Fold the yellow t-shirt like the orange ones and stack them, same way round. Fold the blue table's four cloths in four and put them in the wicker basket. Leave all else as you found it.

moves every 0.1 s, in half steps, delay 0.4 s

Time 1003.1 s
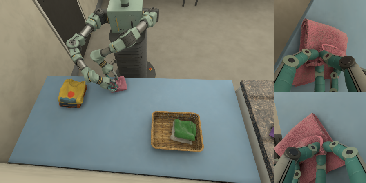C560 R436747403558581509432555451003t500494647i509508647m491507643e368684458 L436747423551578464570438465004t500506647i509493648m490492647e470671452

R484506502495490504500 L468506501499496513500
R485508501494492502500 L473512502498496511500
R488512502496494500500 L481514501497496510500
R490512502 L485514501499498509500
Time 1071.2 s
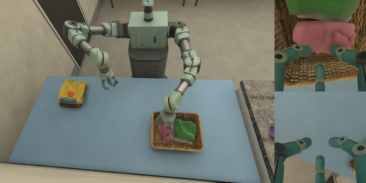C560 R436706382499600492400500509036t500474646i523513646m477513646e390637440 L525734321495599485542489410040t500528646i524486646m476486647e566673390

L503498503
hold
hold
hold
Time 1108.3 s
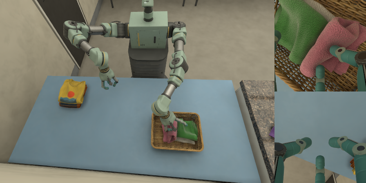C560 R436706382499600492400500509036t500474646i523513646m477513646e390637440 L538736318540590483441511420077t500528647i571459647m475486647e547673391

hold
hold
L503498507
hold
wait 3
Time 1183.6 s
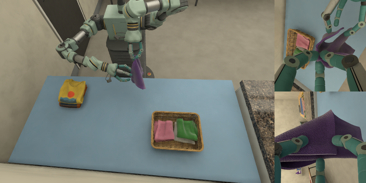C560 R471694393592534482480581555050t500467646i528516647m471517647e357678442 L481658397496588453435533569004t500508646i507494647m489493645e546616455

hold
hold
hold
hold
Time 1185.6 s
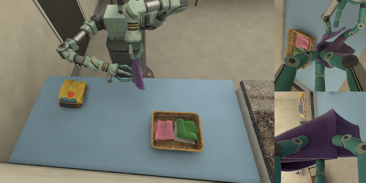C560 R472695393592534482480581555050t500467646i528516647m471517647e358678441 L481658397496588453435533569004t500508646i507494647m489493645e546616455

hold
hold
hold
hold
hold
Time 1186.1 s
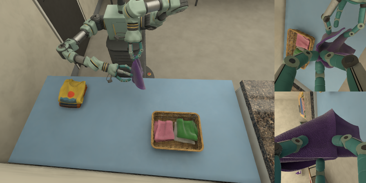C560 R472695393592534482480581555050t500467646i528516647m471517647e358678441 L481658397496588453435533569004t500508646i507494647m489493645e546616455

Rt500504500i496498500m504497500
hold
Rt500504500i496498500
Rt500504500i496498500m504498500
Rt500504500i496498500m504498500
Rt500504500i496498500m504498500
Rt500504500i496498500m504498500
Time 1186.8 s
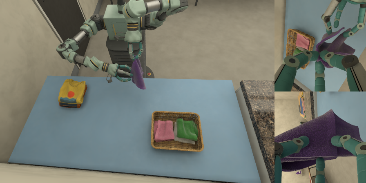C560 R472695393592534482480581555044t500470646i526515647m474515647e358678441 L481658397496588453435533569004t500508646i507494647m489493645e546616455

Rt500504500i496498500m504498500
Rt500504500i496498500m504498500
Rt500504500i496497500m504498500
Rt500504500i496497500m504498500
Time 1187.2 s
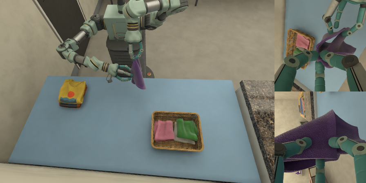C560 R472695393592534482480581555036t500474646i522513647m477513647e358678441 L481658397496588453435533569004t500508646i507494647m489493645e546616455

Rt500504500i496497500m504497500
Rt500504500i495498500m504497500
Rt500504500i495498500m504497500
Rt500504500i495498500m505498500
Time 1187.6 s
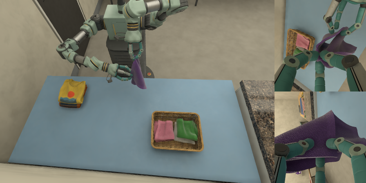C560 R472695393592534482480581555025t500479646i518510647m482510647e358678441 L481658397496588453435533569004t500508646i507494647m489493645e546616455

Rt500504500i495497500m505498500
Rt500504500i495497500m505498500
Rt500504501i495497500m505497500
Rt500505500i494497499m506497499
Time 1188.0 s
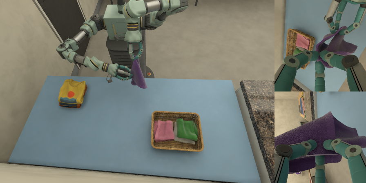C560 R472695393592534482480581555014t500484646i513507647m487507647e358678441 L481658397496588453435533569004t500508646i507494647m489493645e546616455

Rt500505500i493496499m507496499
Rt500507499i492496498m504498498
Rt500508499i493497498
Rt500510495i486493492m514492492
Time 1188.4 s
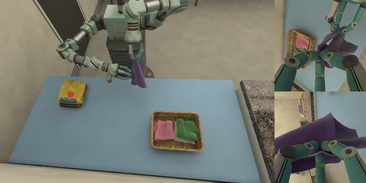C560 R472695393592534482480581555006t500488647i509505648m490506648e358678441 L481658397496588453435533569004t500508646i507494647m489493645e546616455

Rt500521486i472484478m530483478
Rt500531477i461478462m541476462
Rt500533475i460479458m543475457
Ri461479459
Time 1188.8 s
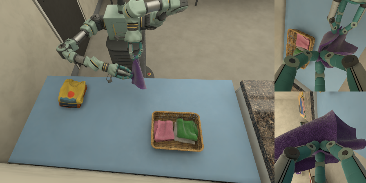C560 R472695393592534482480581555003t500491648i507504649m489506649e358678441 L481658397496588453435533569004t500508646i507494647m489493645e546616455

hold
hold
hold
hold
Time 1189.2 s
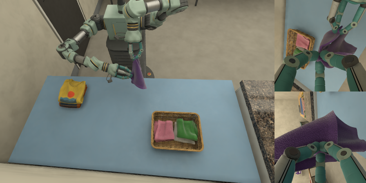C560 R472695393592534482480581555000t500493647i505501648m491506649e358678441 L481658397496588453435533569004t500508646i507494647m489493645e546616455

R500496504
R501496508
hold
R504498509
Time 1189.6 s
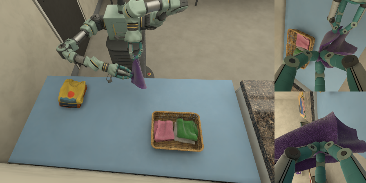C560 R472695393592534482480581555000t500493647i505501648m491506649e358678441 L481658397496588453435533569004t500508646i507494647m489493645e546616455

R503498507
R504498509
R504498509
R504498509
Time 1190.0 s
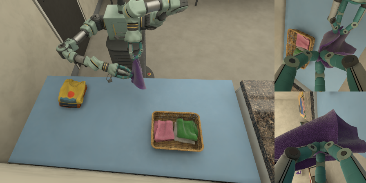C560 R472695393592534482480581555000t500493647i505501648m491506649e358678442 L481658397496588453435533569004t500508646i507494647m489493645e546616455

hold
hold
hold
hold
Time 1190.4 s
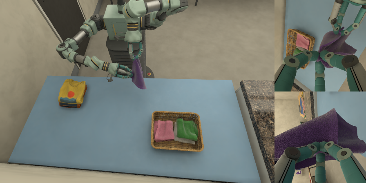C560 R472695394592534482480581555000t500493647i505501648m491506649e358678442 L481658397496588453435533569004t500508646i507494647m489493645e546616455

hold
hold
hold
hold
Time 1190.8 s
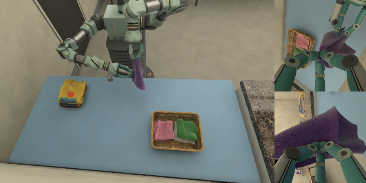C560 R472695395592534482480581555000t500493647i505501648m491506649e358677442 L481658397496588453435533569004t500508646i507494647m489493645e546616455

hold
hold
hold
R497496503 L499498503499502498500
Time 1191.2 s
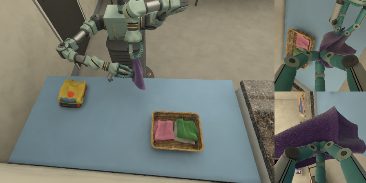C560 R472695395592534482480581555000t500493647i505501648m491506649e358677442 L481658397496588453435533569004t500508646i507494647m489493645e546616455

R495496504499500503500 L499498503499506496500
R491496505500500504500 L499498503500508494500
R489496506498502505500 L500496504500512494500
R489494504498502507500 L500496504500512494500
R487494505498502507500 L500498504500514494500
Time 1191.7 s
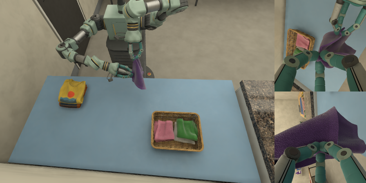C560 R472695395592534482480581555000t500493647i505501648m491506649e358677442 L481658397496588453435533569004t500508646i507494647m489493645e546616455

R487492505498500507500 L501498502499514492500
R485494506499500509500 L501498502499516492500
R483492506499500509500 L501498502499516492500
R481490507499502509500 L500498504499518492500
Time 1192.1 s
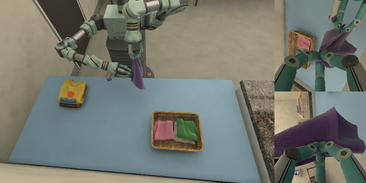C560 R471695395591537481478581554000t500493647i505501648m491506649e357675442 L481658397496588453441535572004t500508646i506494647m489493645e546616455

R481490507499502509500 L500500504498518490500
R481490507497502510500 L500500504498518490500
R479488506498500511500 L500500504498520490500
R477488507498500511500 L500500504498520490500
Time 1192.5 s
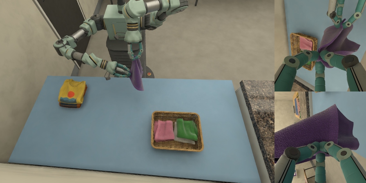C560 R468694395589541481474580554000t500493647i505501648m491506649e356672443 L481658397496588453448538577004t500508646i506494647m489493645e546616455

R477486507498500511500 L500500504498522490500
R478484508498502511500 L500502504498522488500
R476484509498502511500 L500502504500522487500
R476482509498502511500 L500502504500522487500
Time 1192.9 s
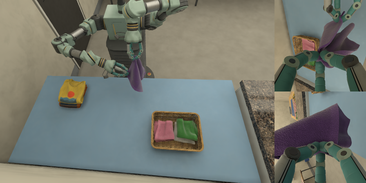C560 R465693396587546480471579553000t500493647i505501648m491506649e354668445 L481659397496588453459541581004t500508646i506494647m489493645e546616455

R474484510498502511500 L498502505500522487500
R476482509499500513500 L498502505500522487500
R474482510497502516500 L498502505500522487500
R475480507496502518500 L498502505498524488500
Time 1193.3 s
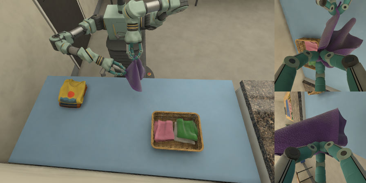C560 R461691397584551479466578553000t500493647i505501648m491506649e353664447 L481659398496588453471544585004t500508646i506493646m489494645e546616455

R473480508495502521500 L498502505498524488500
R474478510495502526500 L498504507498524488500
R474476512493502526500 L498504507500522487500
R476474511493502528500 L498504505500522487500
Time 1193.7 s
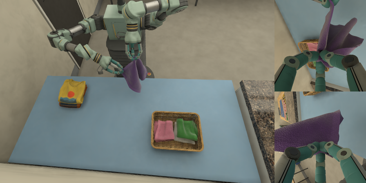C560 R457689398580556478461576552000t500493647i505501648m491506649e351659450 L480660398496588453485546588004t500508646i506493646m489494645e546616455

R476474511493502528500 L498504505500522489500
R476472511493502526500 L496506506498522490500
R474472512493502526500 L496508508498522490500
R475470514493502526500 L495508508498522488500
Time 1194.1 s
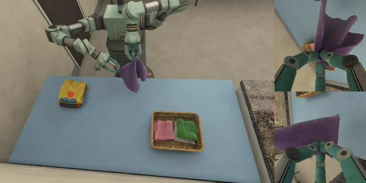C560 R452686399571565475452572551000t500493647i505501648m491506649e351651452 L480661399496588453499547588004t500508646i506493646m489494645e546616455

R475470514495502526500 L495506508500522487500
R475470514494504524500 L495506508500520489500
R475470514493504526500 L495508508498518490500
R475470514492504529500e522444526 L495508508499516492500
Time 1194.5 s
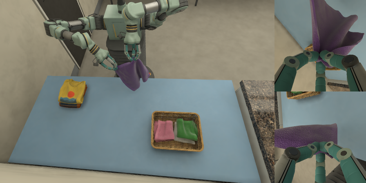C560 R448682400561574472442566549000t500493647i505501648m491506649e353643456 L479662399496588453513547587004t500508646i506493646m488494645e546616455

R475468514490506536500e537432529 L493508509499514492500
R476466515488510541500 L493508509500514494500
R476466515486512544500 L493510509500512494500
R478468517486512544500 L493510509499510496500
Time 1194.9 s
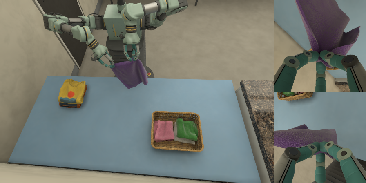C560 R443678402550581468435559548000t500493647i505501648m491506649e355635459 L478664400496588453525546585004t500508646i506493646m488494645e546616455

R478470515488510541500 L493508509499508496500
R480472514489510538500 L491508510499508496500
R480474514489508534500 L493508509500506496500
R483476513490508529500 L494506507500506496500
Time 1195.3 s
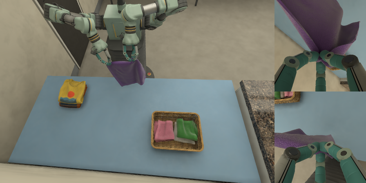C560 R439673404530587461426547548000t500493647i505501648m491506649e361623465 L477666401496588453533545583004t500508646i505493646m488494645e545616454

R486482509493506520500t500532475 L498504505
hold
R493496505
hold
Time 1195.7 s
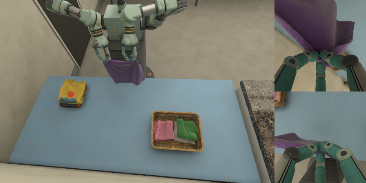C560 R436669406510589455420534549000t500493647i505501647m491505649e370614470 L475667402496588453537545581004t500508646i506493646m488494645e544616454

hold
hold
hold
hold
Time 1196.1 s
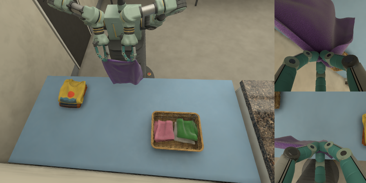C560 R435668406503588452419530550000t500493647i504501647m491505648e374610472 L475668403495588453539545580004t500508646i506493646m488494645e544616453

hold
hold
hold
hold
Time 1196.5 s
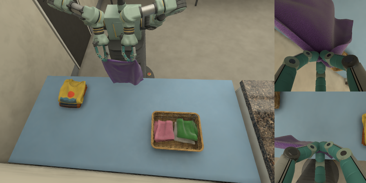C560 R434668406503588452419530550000t500493647i504501647m491505648e374610472 L475668403495588453539545580004t500508646i506493646m488494645e544616453

Rm542476458
hold
hold
hold
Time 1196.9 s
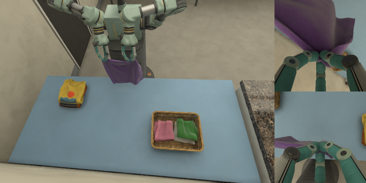C560 R434668406503588452419530550000t500493647i505501647m491505648e374610472 L475668403495588453539545580004t500508646i506493646m488494645e544616453

hold
hold
hold
hold
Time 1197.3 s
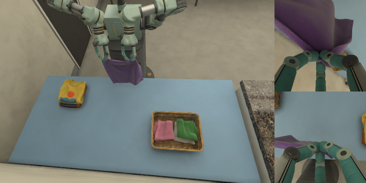C560 R434668406503588452419530550000t500493647i504501647m491505648e374610472 L475668403495588453539545580004t500508646i506493646m488494645e544616453

hold
hold
hold
hold
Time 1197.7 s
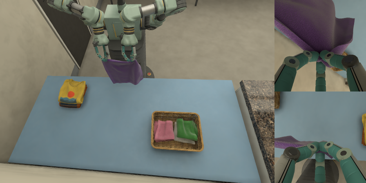C560 R434668406503588452419530550000t500493647i505501647m491505648e374610472 L475668403495588453539545580004t500508646i506493646m488494645e544616453

hold
R495502508503500501500 L499500509501502497500
R492504518 L496502517500508496500
R490508529505500502500 L490508529501514491500
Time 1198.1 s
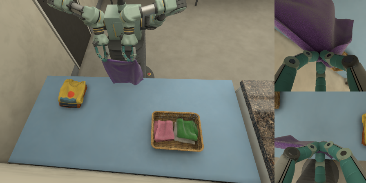C560 R434668406503588452419530550000t500493647i505501647m491505648e374610472 L475668403495588453539545580004t500508646i506493646m488494645e544616453

R486512537505500502500 L486510537502518489500
R487518545506502504500 L485516546503522486500
R487522552507502506500 L485520551505526485500
R489528557507502506500 L486526559505530485500
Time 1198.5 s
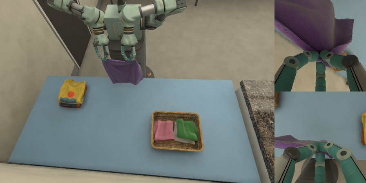C560 R434668407502588453418529550000t500493647i505501647m491505648e374610472 L474668404495589454542544580004t500508646i505493646m488494645e543616453

R492532565508502505500 L488530564507532485500
R494536570508500505500e494494513 L493536571505528485500
R499540577508500504500e497494514 L495540577506524487500
R503546588508500504500 L501544587505516492500
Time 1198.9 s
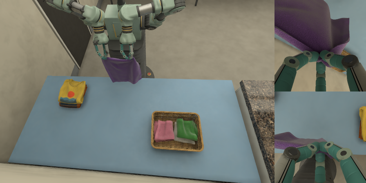C560 R432671414499590455418525552000t500493647i505501647m491505648e372610474 L471671411496590456554539574004t500508646i505493646m488495645e542615453

R506552596507500502500 L504550597507508495500e497496503
R507556592506500500500 L508556591
R508560578 L508562578506500498500
R504566552506500500500 L506566551506500500500
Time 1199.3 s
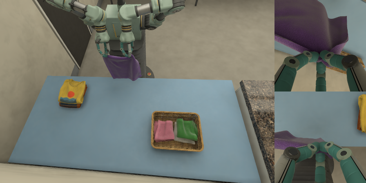C560 R431677425497591459418521553000t500493647i504501647m491505648e371608477 L470677422496591459568533566004t500508646i505493646m488495645e541615454

R502570527506500500500 L502570527
R499572509506500500500 L502570510506500500500
R501570502506500500500 L501570502506500500500
R501564502 L501564502
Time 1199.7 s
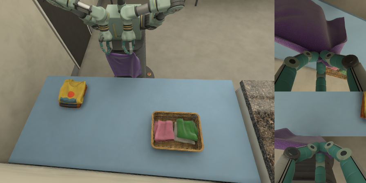C560 R433687439497592462418519554000t500493647i505501647m491506648e371608478 L471687435497592461570530565004t500508646i505493646m488495645e541614454

R501554504504500499500 L501554504
R500536504 L500536504502502499500
hold
hold
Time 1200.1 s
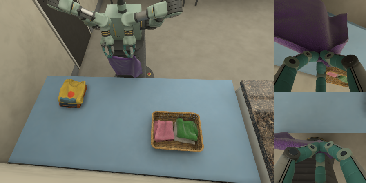C560 R433698440497594465418517554000t500493647i505501647m491506648e373611472 L471698437497593464570527566004t500508646i505493646m488495645e538618448

hold
hold
hold
hold
